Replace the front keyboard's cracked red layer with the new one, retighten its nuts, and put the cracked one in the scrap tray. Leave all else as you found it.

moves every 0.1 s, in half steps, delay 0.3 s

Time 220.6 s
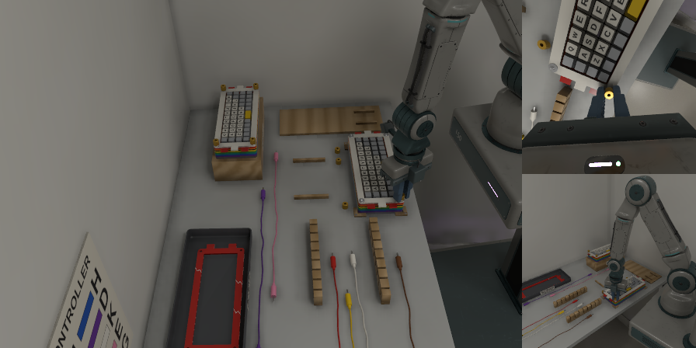C543 R567736470500600500595500530013e589592478

R498500500500608502500
R498500500500610502500
R498500502500610502500
R498500502500608502500
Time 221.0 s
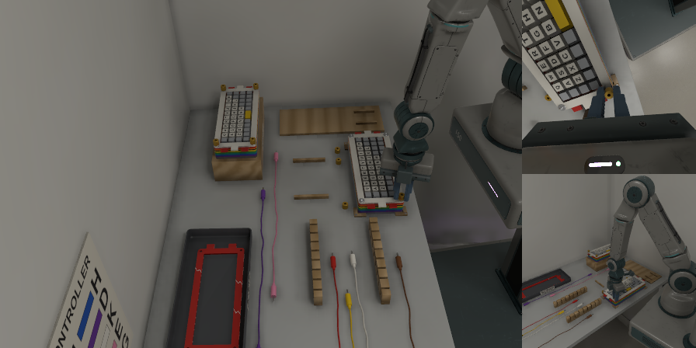C543 R567736470500600500587500451013e591592473

R498500502500608502500
R498500502502610502500
R498500502502610502500e518508458
R498500502500610502500
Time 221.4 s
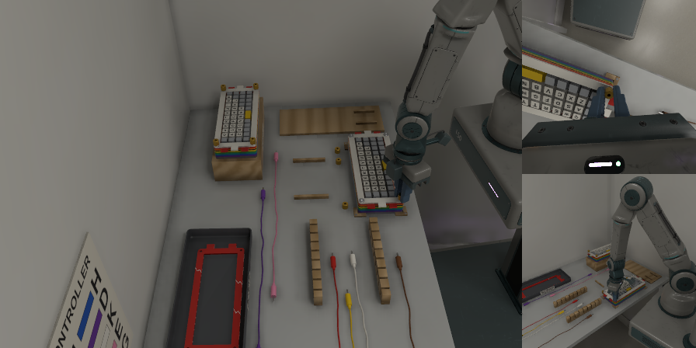C543 R567736470501600499534499406013e593593469

R498500502500610502500
R498500502502610502500
R498500502502610502500e519514454
R498500502500608502500
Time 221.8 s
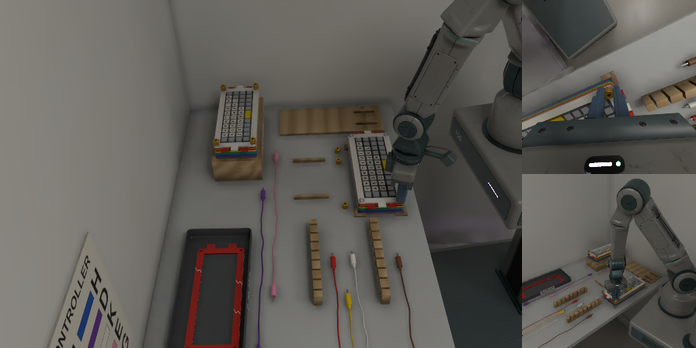C543 R567736469500600499455500411013e596594462

R498500502500608502500
R500500502500610502500e518516458
R500500502500610502500
R500500502500610502500
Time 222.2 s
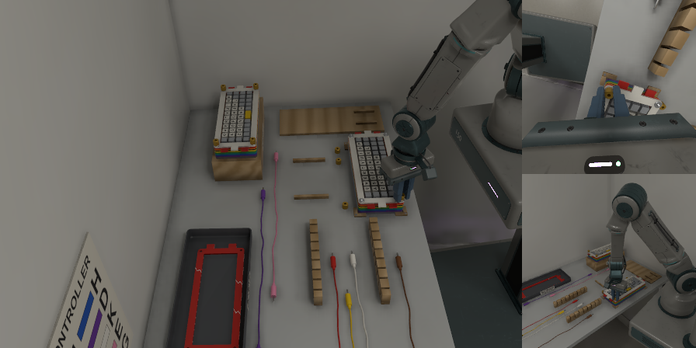C543 R567736469500600500404500471013e599597453

R500500502500612502500
R500500502500612502500e518520464
R500500502500612502500
R498500500500612502500
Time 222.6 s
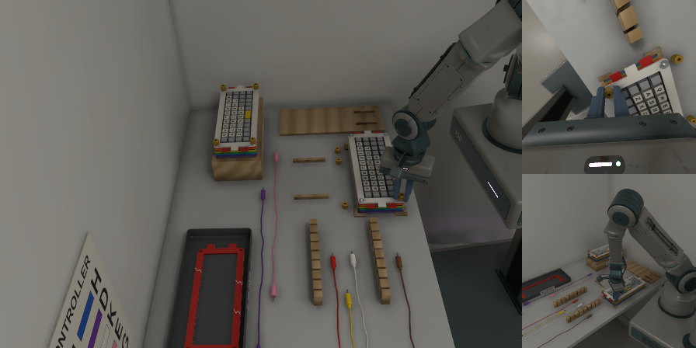C543 R567736470500600499419500558013e603601444

R500500500500586500500
R500500500500542500500
hold
hold
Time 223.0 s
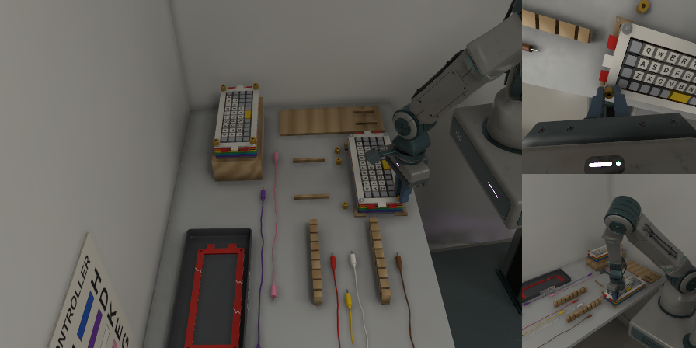C543 R567736470500600500480500598013e606605438

R500500500500502500513
hold
hold
hold
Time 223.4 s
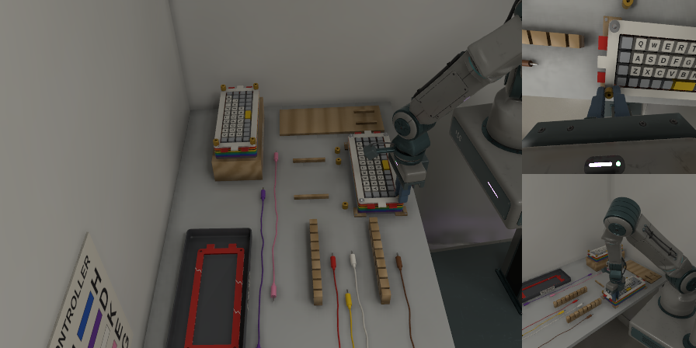C543 R567736470500600499485501599025e606605438

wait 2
R500488500500482500500
R500476500500460500500e516480513
R496468501500434500500
R490466502502414498500
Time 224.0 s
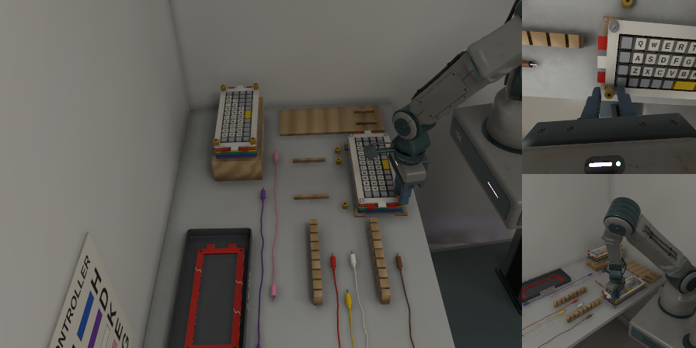C543 R567736470500600500484500599026e606605438

R469476505502402498500
R452490507500396500500
R444500510500394500500
R444500510500396500500
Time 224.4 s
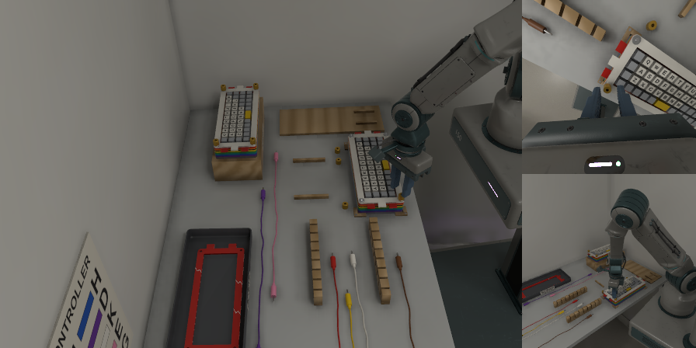C543 R564729470500600500429500571026e608598445

R444500508502396498500e460504526
R444500508502394498500e460506526
R444500508500394498500e461506531
R446500510500394500500e460504536
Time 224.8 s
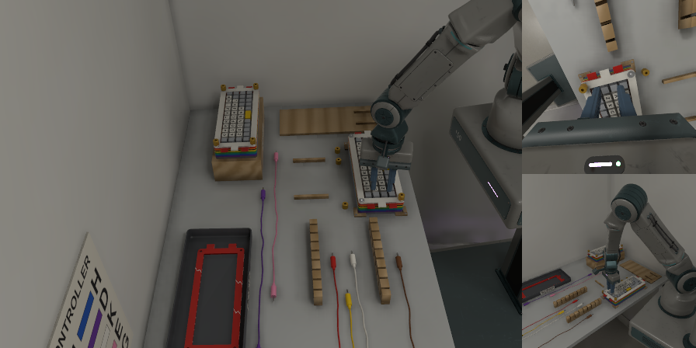C543 R552729472500600500400500501026e599598452

R446504510500394500500e460506536
R450510507500396500500
R463532506500400498500
R477550505500408500500
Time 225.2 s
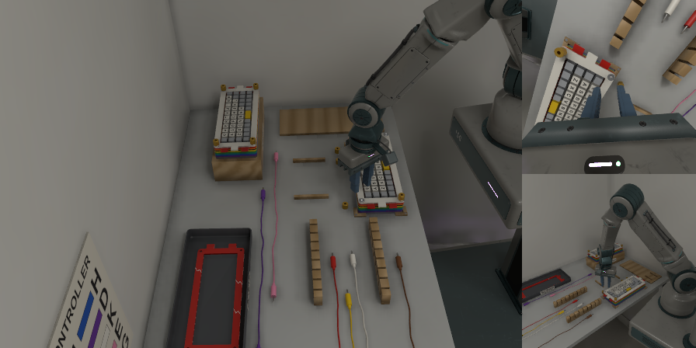C543 R540729474500600500429500429026e590599459

R490554502500428500500
R496544499500452500500
R500524500500476500500
R500508500
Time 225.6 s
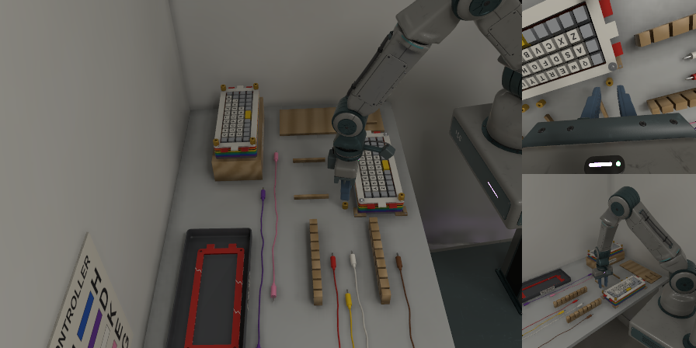C543 R535737474500600500482500402026e582602465

R502500500
R502500500500500500500
hold
R502510498
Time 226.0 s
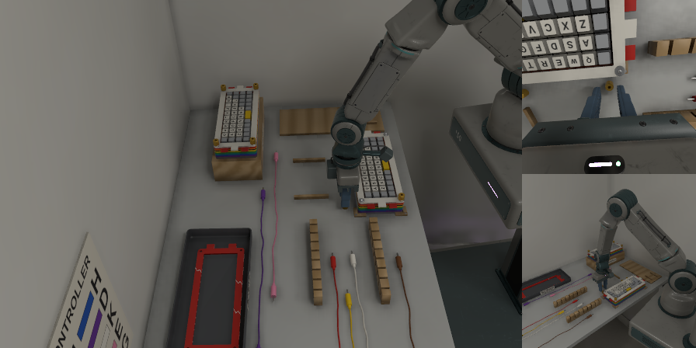C543 R534741474500600500498500400026e577605468

R504518499
R504522499
R502520500
R502514502
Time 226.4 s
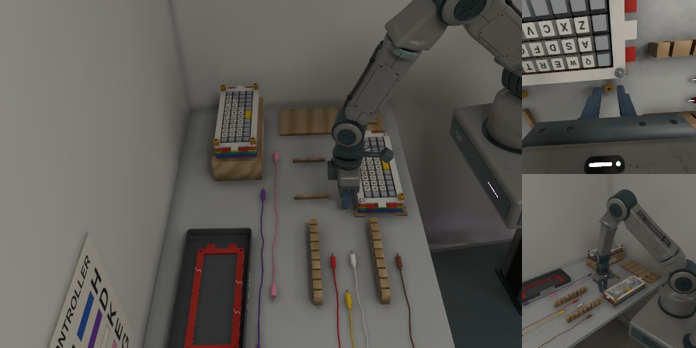C543 R535743474500600500498500400026e576607468

hold
R500500500
hold
R498500500500500500474
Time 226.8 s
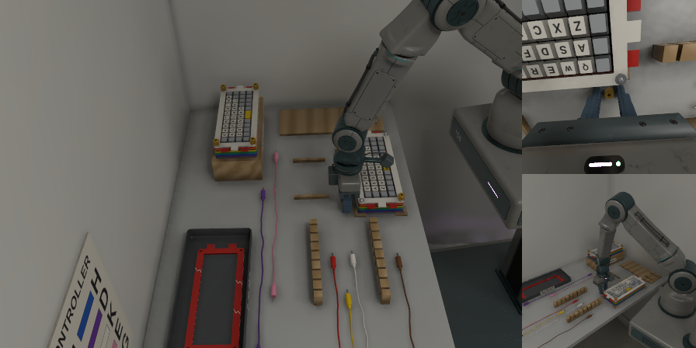C543 R535746474500600500498500400026e574608468

hold
R500498500
hold
hold
hold
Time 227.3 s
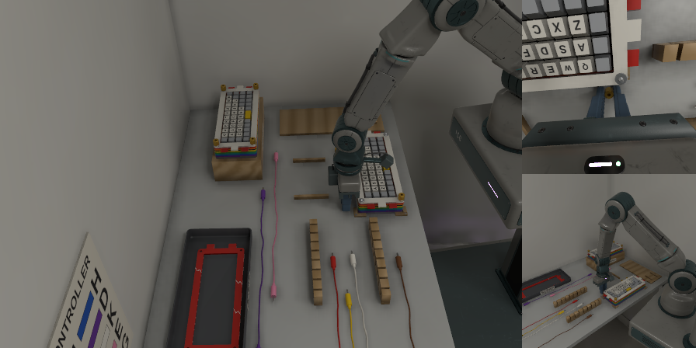C543 R535746474500600500498500400014e574608468

R500482500500482500500
R500462500500462500500
R502438498500438500500
R502426498500418498500
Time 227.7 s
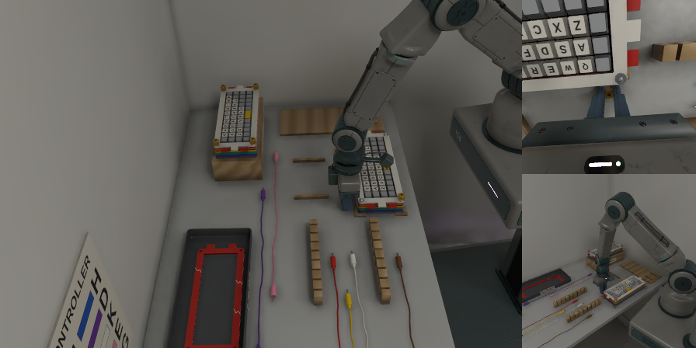C543 R535745474500600500503500400014e574607469

R504436499500404498500e538458530
R504458499500400498500
R507482495500398500500
R509494495500398500500
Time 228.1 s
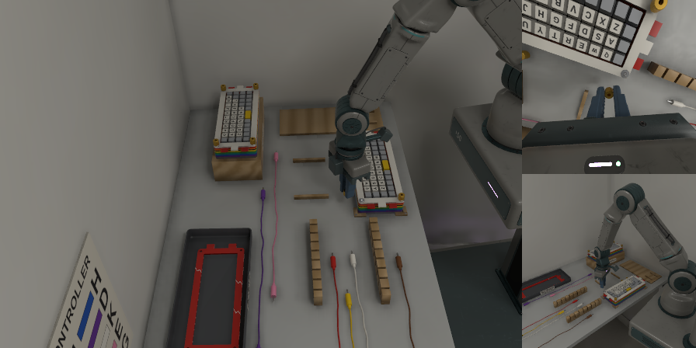C543 R536731474500600500557500418014e583598474

R511500496500398500500
R511502494500398498500
R511502494500398498500
R511500496500398500500
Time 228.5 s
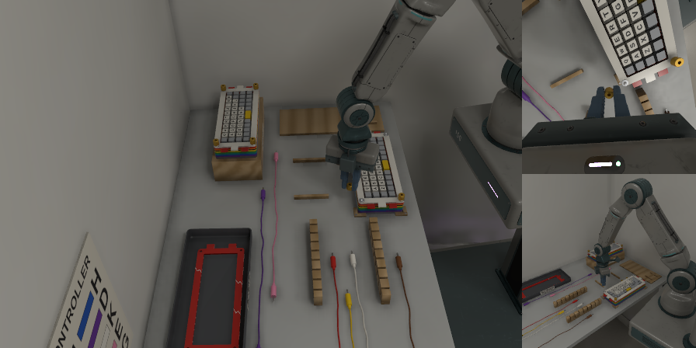C543 R537728473500600500598500480014e584595482

R511500496498398500500e498498526
R509500493498398500500e496500526
R509500493500398500500
R511500496500398500500
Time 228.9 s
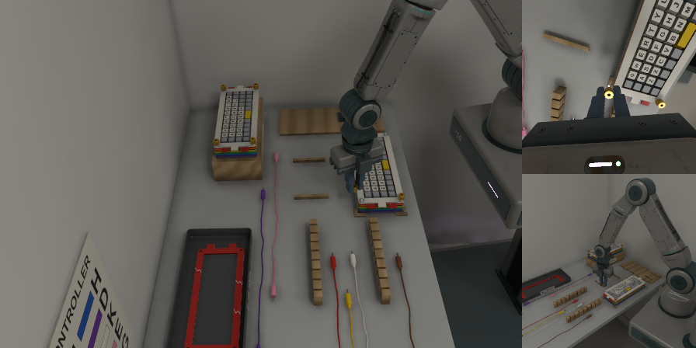C543 R539728472500600500585500553014e583595488

R513500496500396500500
R511502496500398500500
R507508495500404498500
R505514497500412498500
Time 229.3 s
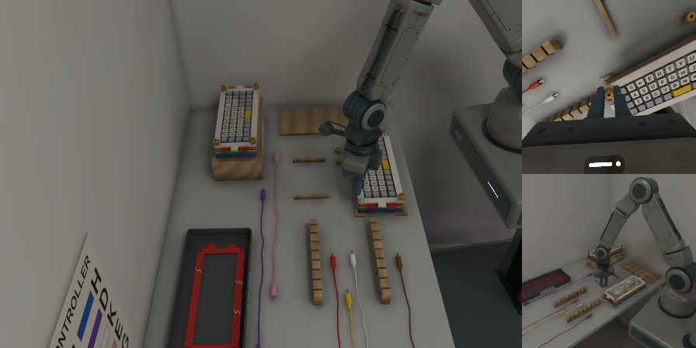C543 R542728471500600500524500597014e582595494

R502514498498430500500
R502512500498452500500e483516534
R502506500500476500500e488512526
hold
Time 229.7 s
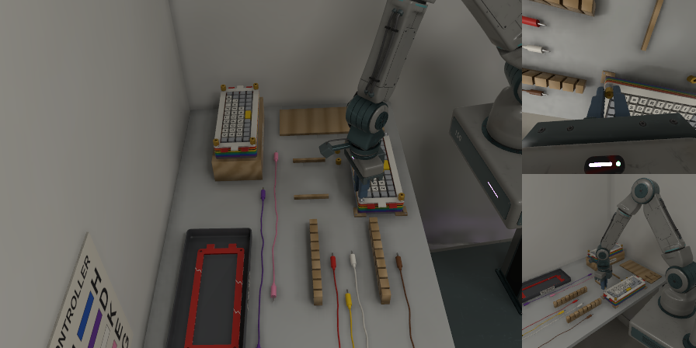C543 R542730470500600500466500594014e579597499

hold
R500500500500500500500
hold
hold
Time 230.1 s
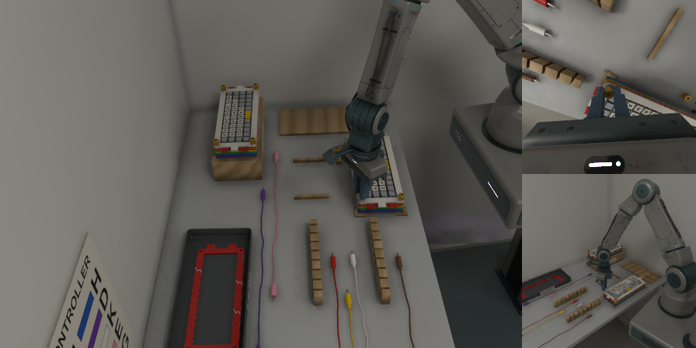C543 R543731470500600500452500588014e577599504

R500504500
R500508500
R498508500
R500508500
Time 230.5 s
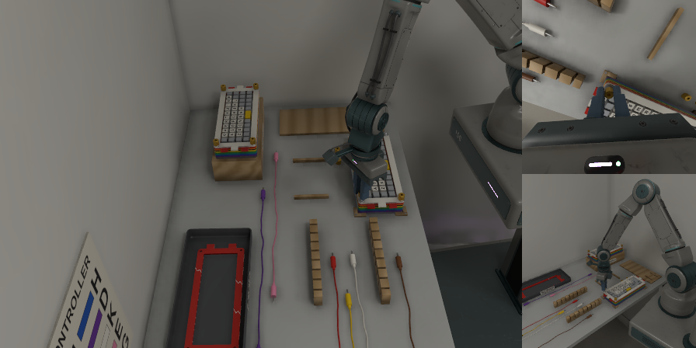C543 R543731470500600500452500587014e577599504

R500508500
R500508500
hold
hold
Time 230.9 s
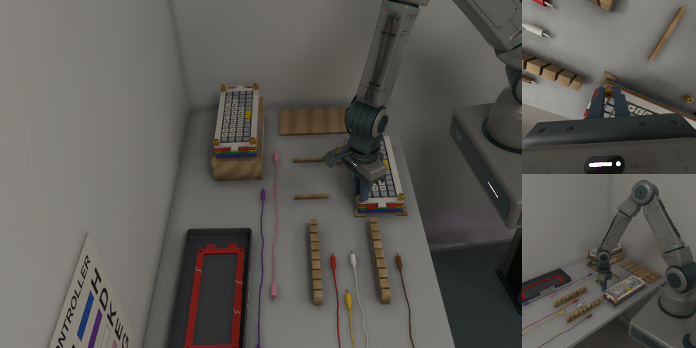C543 R542734470500600500452500588014e575600503

R500504500500506500500
R500504500500518500500
R500504500500552500500
R500506500500586500500
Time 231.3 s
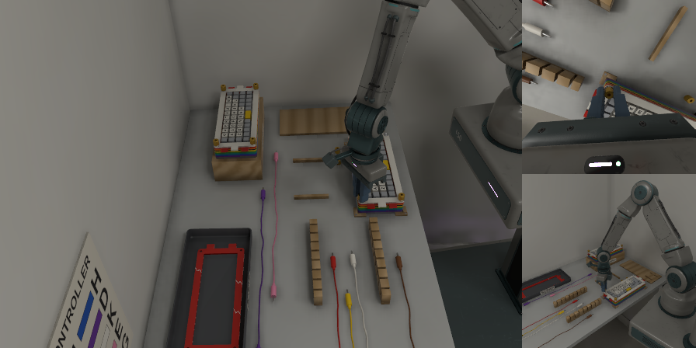C543 R542734470500600500453500588014e575600503

R500506498500604500500
R498502500502608500500
R500502498502606502500
R498502498500606502500
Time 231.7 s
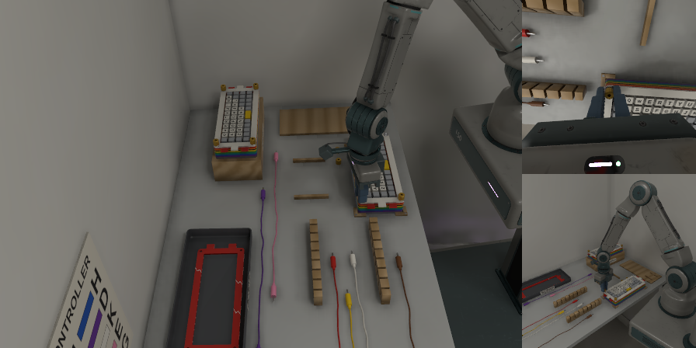C543 R543734470500600500505500600014e576599498

R498502498500608502500
R499502496500608502500e511496455
R497502495500608502500
R497502495500606502500
